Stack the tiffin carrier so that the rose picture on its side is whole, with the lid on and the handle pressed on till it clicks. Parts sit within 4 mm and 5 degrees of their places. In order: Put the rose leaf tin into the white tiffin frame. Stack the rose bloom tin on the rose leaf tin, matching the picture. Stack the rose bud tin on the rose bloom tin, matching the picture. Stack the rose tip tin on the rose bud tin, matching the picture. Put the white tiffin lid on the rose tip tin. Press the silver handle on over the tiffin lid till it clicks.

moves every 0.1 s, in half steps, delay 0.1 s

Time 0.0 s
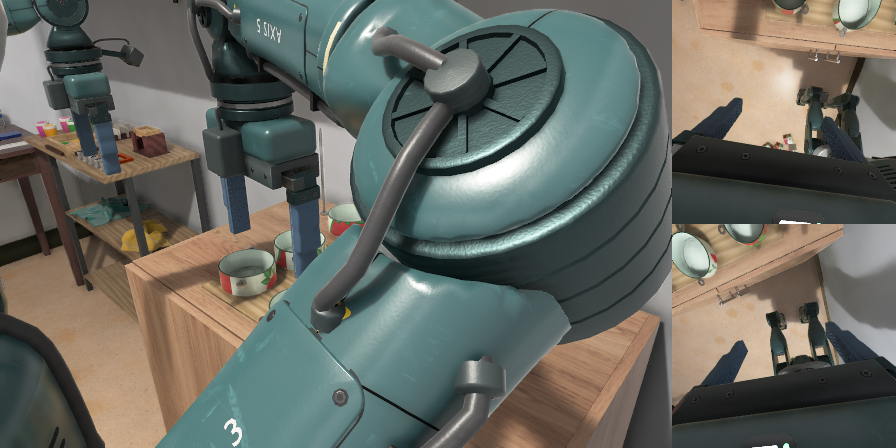C525 R479555352500600500563501422110e512513286 L407554423500600500563500422110e344511384

hold
B500501498
B499504493
B497508486
B495512479
B494515472
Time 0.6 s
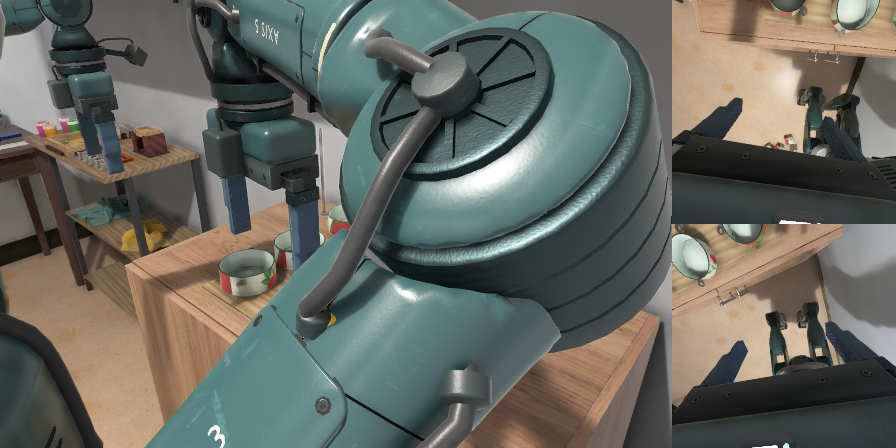C525 R479555352500600500562501421110e510513285 L408554424500600500561500421110e345511387

B493519465
B492522459
B492525454
B491528449
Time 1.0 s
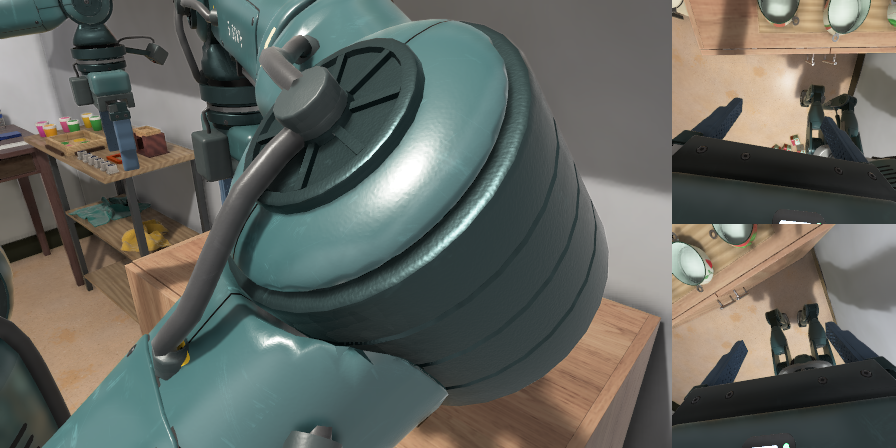C525 R477555350500600501553501415110e502513279 L414554429500600500553500415110e348511398

B490531443
B489533439
B489535436
B488537433
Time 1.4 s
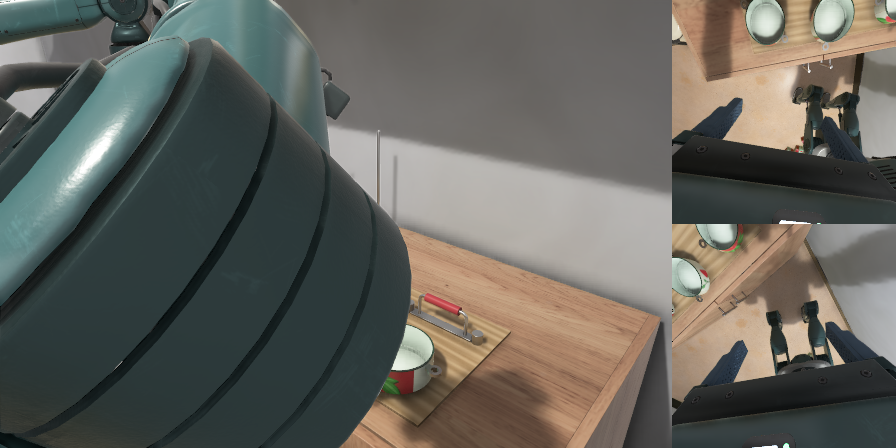C525 R474555346500600501538501408110e487513273 L425554435500600500538500407110e355511415

B488539431
B487539429
B487539428
B488539428
